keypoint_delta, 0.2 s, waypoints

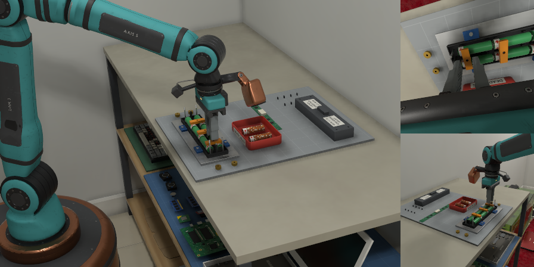R -24 828 1591, 0 100 0, -32 0 95, 20. Camera 898, -3 46 89, 100 7 0

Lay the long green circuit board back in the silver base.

R532491550516500502485500497
